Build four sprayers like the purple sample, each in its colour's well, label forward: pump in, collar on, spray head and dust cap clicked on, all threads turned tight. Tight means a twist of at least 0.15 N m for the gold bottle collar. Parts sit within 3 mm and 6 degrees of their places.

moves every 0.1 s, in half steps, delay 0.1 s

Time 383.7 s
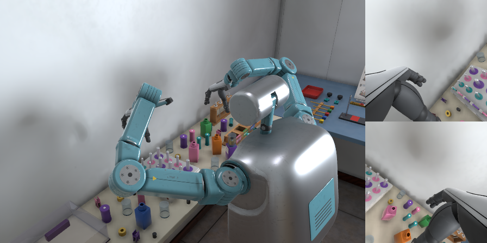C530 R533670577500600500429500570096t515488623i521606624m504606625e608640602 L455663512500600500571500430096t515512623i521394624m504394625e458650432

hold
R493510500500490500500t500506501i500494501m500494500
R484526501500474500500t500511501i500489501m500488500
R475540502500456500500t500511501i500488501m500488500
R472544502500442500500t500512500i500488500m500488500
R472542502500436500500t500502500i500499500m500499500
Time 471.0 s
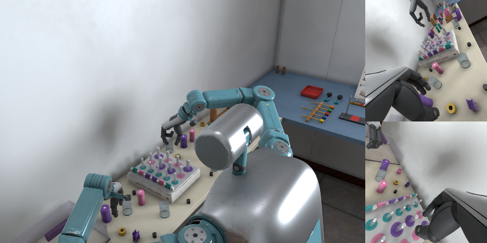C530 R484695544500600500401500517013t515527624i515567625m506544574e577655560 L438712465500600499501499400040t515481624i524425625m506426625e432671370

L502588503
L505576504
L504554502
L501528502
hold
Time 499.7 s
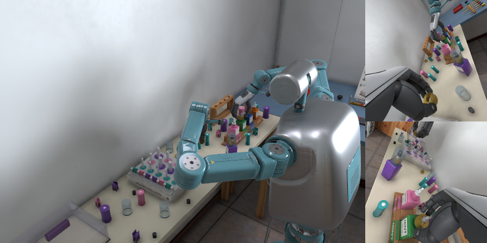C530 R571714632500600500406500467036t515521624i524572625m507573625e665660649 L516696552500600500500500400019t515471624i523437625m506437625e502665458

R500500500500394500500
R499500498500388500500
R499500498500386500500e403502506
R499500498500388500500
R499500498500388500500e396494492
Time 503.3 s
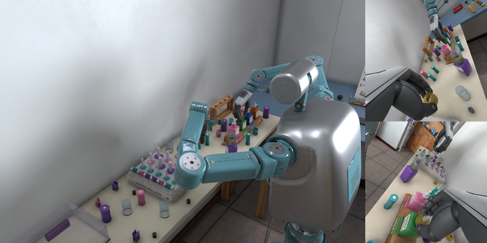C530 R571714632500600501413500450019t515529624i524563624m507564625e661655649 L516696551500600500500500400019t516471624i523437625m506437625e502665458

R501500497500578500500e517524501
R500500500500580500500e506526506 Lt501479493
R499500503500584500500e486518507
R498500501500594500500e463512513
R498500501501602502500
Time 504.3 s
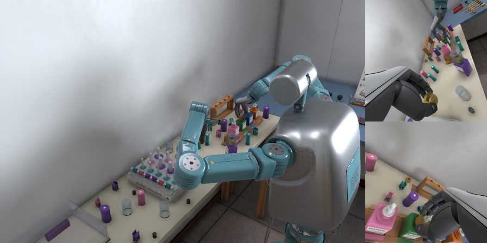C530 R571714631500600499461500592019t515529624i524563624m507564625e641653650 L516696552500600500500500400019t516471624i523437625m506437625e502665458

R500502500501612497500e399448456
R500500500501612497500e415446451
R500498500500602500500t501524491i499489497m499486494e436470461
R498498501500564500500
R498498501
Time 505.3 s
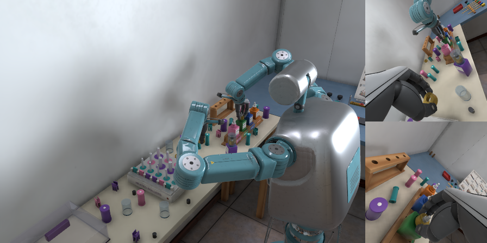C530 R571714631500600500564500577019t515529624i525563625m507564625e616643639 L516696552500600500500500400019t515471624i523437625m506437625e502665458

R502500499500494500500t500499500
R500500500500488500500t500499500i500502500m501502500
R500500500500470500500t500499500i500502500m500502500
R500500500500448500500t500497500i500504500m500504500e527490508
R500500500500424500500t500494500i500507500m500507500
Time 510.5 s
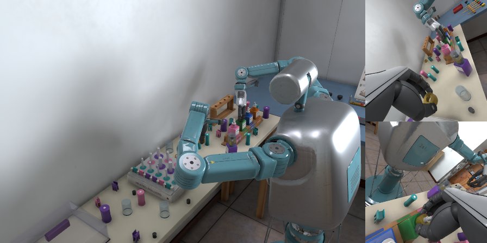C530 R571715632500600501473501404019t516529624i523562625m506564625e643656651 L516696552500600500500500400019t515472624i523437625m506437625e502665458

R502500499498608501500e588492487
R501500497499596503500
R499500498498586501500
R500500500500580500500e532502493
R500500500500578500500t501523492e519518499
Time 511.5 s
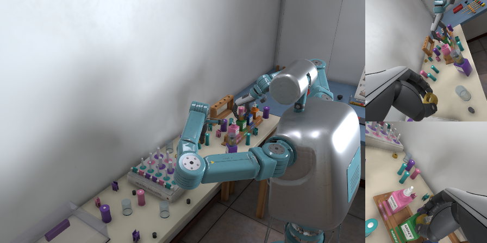C530 R571715631501600500407501537019t516529624i523562625m506564625e662660650 L516696552500600500500500400019t515472624i523437625m506437625e502665458

R498500501500610500500
R500500500500612500500e379462491
R500500500500612500500t500524492e379460480
R500500500502612499500e388456469 Le500500500
R500500500501604497500e407450461
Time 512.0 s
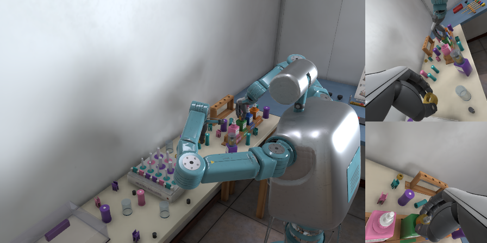C530 R571715631499600499480500598019t516529624i523562625m506564625e635652649 L516696552500600500500500400019t515472624i523437625m506437625e502665458

R500500500501584497500e432464466
R500500500502560499500e455472472
R500500500500538500500e471478478
R500500500500528500500t501519494i499494498m500487495
R500500500500524500500t500516495i500495499m500488496
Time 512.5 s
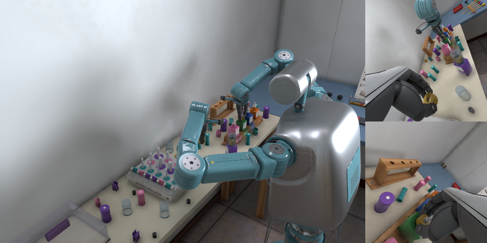C530 R571715631500600500546500589019t515529624i523562624m506564625e619643641 L516696552500600500500500400019t515472624i523437625m506437625e502665458

R500500500500522500500
R500500500500522500500e491496494
R500500500500518500500
R500500500500510500500e497492495
hold
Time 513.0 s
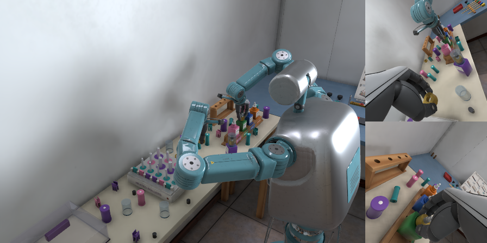C530 R571715631500600500563500578019t514529624i524562625m507565626e616643639 L516696552500600500500500400019t515472624i523437625m506437625e502665458

hold
hold
Rt502516495m499487495
Rm499488495
Rt501508498i499498499m500494498
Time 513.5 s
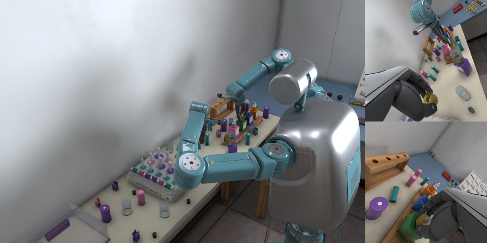C530 R571715631500600500564500577019t514529624i524562625m507565626e615642639 L516696552500600500500500400019t515472624i523437625m506437625e502665458

Rt499500500i500501500m501500500
R500500500500496500500t499499500m500501500
R500500500500490500500t499499500i500501500m500502500
R500500500500472500500t500498500i500502500m500502500
R500500500498450501500t500497500i500503500m500503500
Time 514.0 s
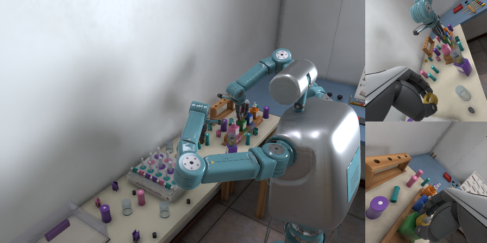C530 R571715631500600500561500579023t514527624i524564625m507566626e616642639 L516696552500600500500500400019t515472624i523437625m506437625e502665458

R500500500498426501500t500493500i500508500m500507499
R500500500500404500500t500495500m500505499e563490518
R500500500500394500500t501497500
R502500499500390500500
R502502499500388500500
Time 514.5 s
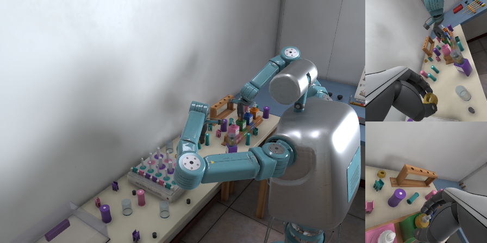C530 R571715631500600500494500600036t514521624i524571625m507573625e629641644 L516696552500600500500500400019t515472624i523437625m506437625e502665458

R500500500500388500500
R501500502500392500500
R501500502498396501500
R499500503498402501500
R499500503498410501500
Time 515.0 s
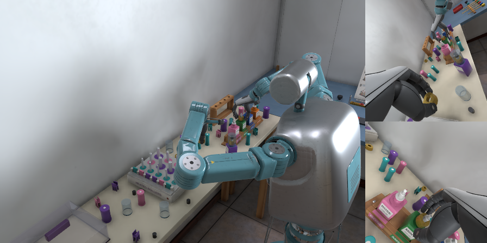C530 R571715631501600500413501549037t515521624i524572625m507573625e658653649 L516696552500600500500500400019t515472624i523437625m506437625e502665458

R499500503500416500500
R499498503501442502500
R498498501501474502500
R500500500
hold
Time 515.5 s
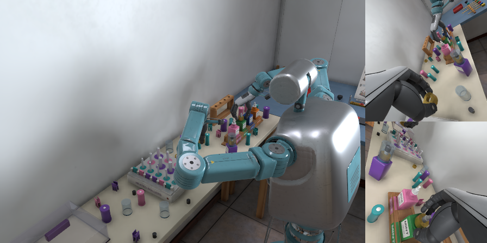C530 R571715631500600500400500492037t515521624i524572625m507573625e665658648 L516696552500600500500500400019t515472624i523437625m506437625e502665458

Rt500501500m500499500
Rt500505500i500496500m500495500
hold
R501500502500502500500t500504500i500496500m500495500
R501500502500504500500t500504500i500496500m500495500
R500500500500510500500i500496500m500495500
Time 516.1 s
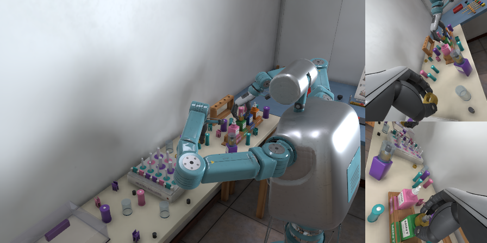C530 R571715632500600500400500493027t515526624i524568625m507567625e665658648 L516696552500600500500500400019t515472624i523437625m506437625e502665458

R499500498500518500500t500503500i500496500m500495500
R500500500500524500500t500499500i500496500m499500500
R500500500500528500500t500502499i499500500m500499499
R500500500500532500500t502513497i499496499m500494498
R500500500500532500500t503521494i498493497m500490496
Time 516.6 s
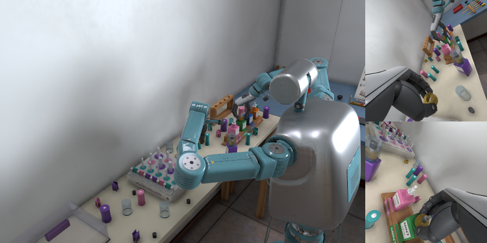C530 R571715632500600500401500512023t515526624i524565625m506565625e665658648 L516696552500600500500500400019t515472624i523437625m506437625e502665458

R500500500500532500500i499492497
R500500500500532500500i498491497m499490496
R500500500500532500500
R499500498500532500500m499490496
R500500500500532500500t502518494
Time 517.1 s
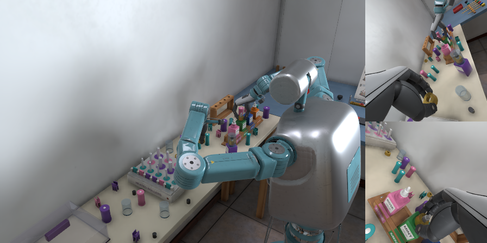C530 R571715632500600500409500540020t515529624i523564625m506563625e662656649 L516696552500600500500500400019t515472624i523437625m506437625e502665458

R500500500500532500500e474484500
R500500500500532500500
R500500500500532500500t502521494i499490498m500489496
R500500500500532500500t503523492i499489497m500488495
R500500500500534500500t505526491i498488496m500486494
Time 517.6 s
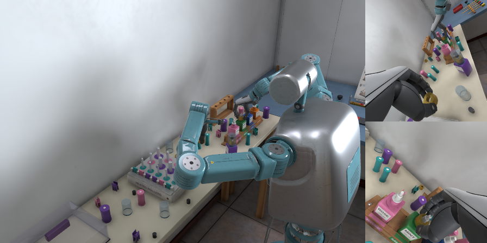C530 R571715632500600500424500565020t513529624i524564625m506564625e655653649 L516696552500600500500500400019t515472624i523437625m506437625e502665458

R500500500500534500500e465478497
R500500500500532500500i498489496m499486494
R500500500500532500500t508526491
R500500500499532498500
R500500500499526498500
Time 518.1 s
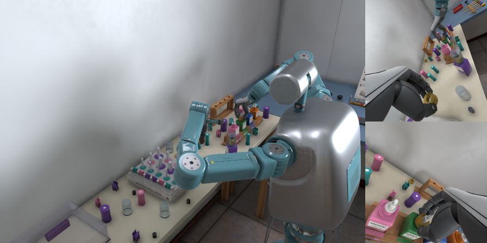C530 R571715631499600500446500584019t510529624i524562625m507564625e646649649 L516696552500600500500500400019t515472624i523437625m506437625e502665458

R500500500500518500500t510526491
R502500499500514500500
R502500499500512500500t512526491
R500500500500496500500
hold
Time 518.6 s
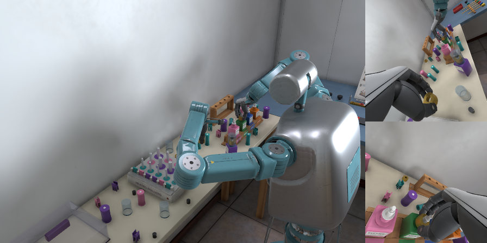C530 R571715631500600500458500591019t511529624i524562624m507564625e640647648 L516696552500600500500500400019t515472624i523437625m506437625e502665458

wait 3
Rt507516495i498494498m499491496
R500500500500502500500t501503500i500499500m500498500
Rt500499500i500501500m500501500
R500496500500502500500t500499500i500501500m500501500 L498500497
R500470500t501499500i500502500m500502500 L484500479
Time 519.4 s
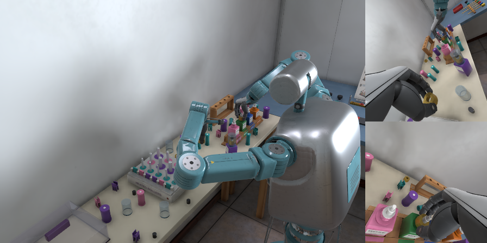C530 R571715631500600500455500589022t512527624i525563625m507565626e641648648 L516696552500600500500500400019t515472624i523437625m506437625e502665458

R496440498500500500500t501498500i500503500m500502500 L467500457
R481422489500496500500t502493500i500509500m500507499e499460484 L451500434
R460426476500494500500t502492500i500509500m500508499 L443500425
R436462461500488500500t502494500i499507501 L447500432
R417504452500480500500m500503500 L459500448
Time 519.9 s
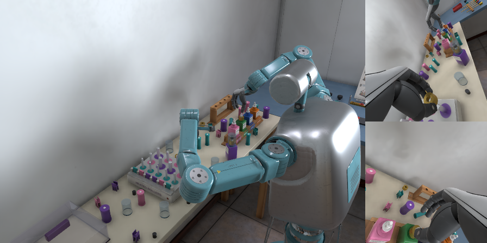C530 R565699628500600500453500588037t514520624i525572625m507573625e640641645 L505696537500600501500501400019t515472624i523437625m506437625e507667446

R412528450500476500500t501500500e413498481 L477500472
R412534450500472500500e416506479 L492500491498500501500
R412534448500468500500e422510477
R412536448499466503500e428520478
R412536450499466503500e430522474
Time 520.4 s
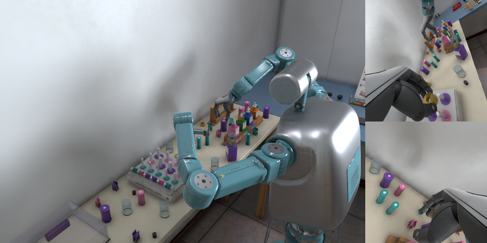C530 R542707614501600500432500574040t515519624i524574626m507575625e618640639 L501696532500600500500500400019t515472624i523437625m506437625e510668440

R412534450501464502500
R414534449501462502500
R412536448498464501500
R412534450498464501500
R412534450501466502500e438538457
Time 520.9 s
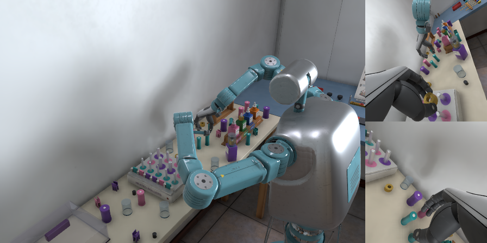C530 R519716600501600500412501548040t515519624i524574626m507575625e600648631 L501696532500600500500500400019t515472624i523437625m506437625e510668440

R412534450501468502500e438538450
R411534449499470503500e440544446
R412536450499472503500e440548439
R416534453499476503500e446558437
R434536462501484502500e460566447
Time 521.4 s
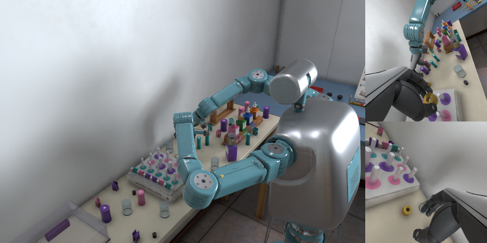C530 R496725586501600500403501523040t515519624i524574626m507575625e584659618 L501696532500600500500500400019t515472624i523437625m506437625e510668440

R456538477501492502500e475560462
R478528493
hold
R498500501
R500500500
R500504500
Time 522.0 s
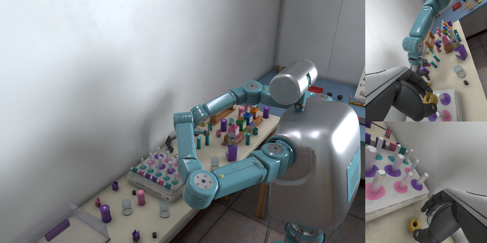C530 R488731582500600500401500517040t515519624i524574626m507575625e577670609 L501696532500600500500500400019t515472624i523437625m506437625e510668440

R501520502e501520502
R501536502e501538502
R500540500e503544501
R500536500e502540499
R500520500e502524499
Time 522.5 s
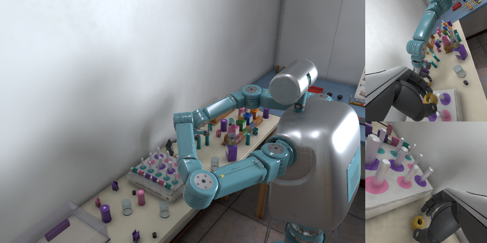C530 R488737582500600500401500517040t515519624i524574626m507575625e578676609 L501696532500600500500500400019t515472624i523437625m506437625e510668440

R500508500
Lt502480494i499513495
R500500500
Rt500503500i500496499m500498500
Rt500505500i500494499m500496500
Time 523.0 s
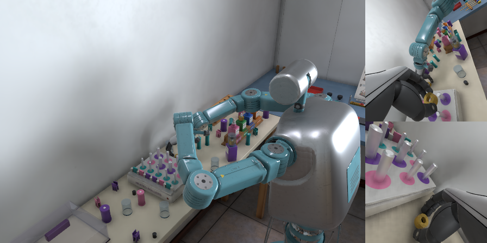C530 R488740582500600500402500517040t515519624i524574626m507575625e578680608 L501696532500600500500500400019t515472624i524438625m506438625e510668440

Ri500494500m500495500
Rt500504500m500496500 Li497510497
Rt500504500i500496500m500496500
Ri500495500m500496500
Rt500504500i500495500m500496500
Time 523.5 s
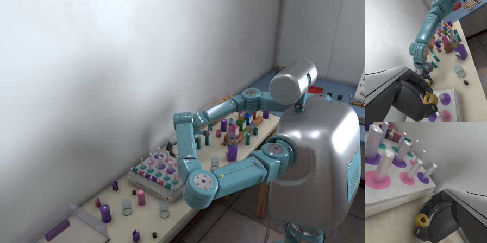C530 R488739582500600500402500517028t515525624i524567625m506569625e578679608 L501696532500600500500500400019t515472624i524438625m506438625e510668440

Rt500504500i500495500m500496500
Rt500499500i500501500m500496500
Rm500495500
Rt501505499i499496499m500499500
Rt502515496i499491498m500497498
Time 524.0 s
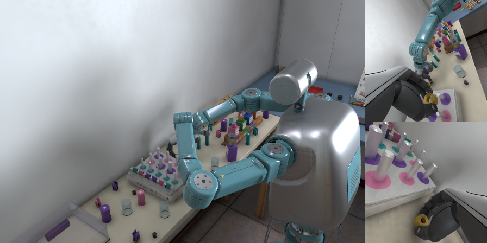C530 R488739582500600500402500517024t515525625i524565626m506563625e578679608 L501696532500600500500500400019t515472624i523438625m506438625e510668440

R500496500t501517496m500496498
R504466502t501517495i499492497m499494497e505494511
R510432508t502517495i498491497m499493497e511480524
R528416520500496500500e524464547
R548418533500488500500e540458567
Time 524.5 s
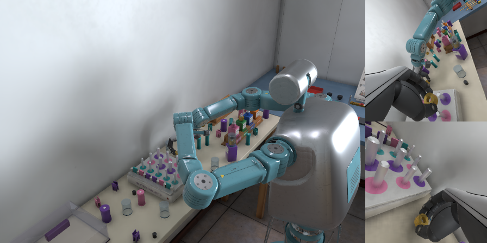C530 R489733583500600500402500517020t514529624i524563625m506563625e579678611 L501696532500600500500500400019t515472624i523438625m506438625e510668440

R569436546499476498500t502517495i499490497e559468586
R582456556499464498500t502520494i499489497m500492497e576482593
R590470560499454498500t503522493i498487496m500491496e591494593
R592474563499446498500t503523493e593500582
R591476562499440498500m500490496e590506567
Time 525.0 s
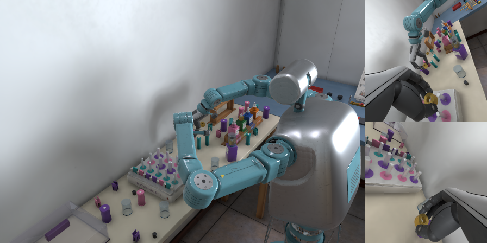C530 R507717595499600500400499492019t514529624i524563625m506563625e595671633 L501696532500600500500500400019t515472624i523438625m506438625e510668440

R591478562499438498500e587510555
R590478560499436498500
R587478560499434498500
R585478559499434498500
R585480559499434498500
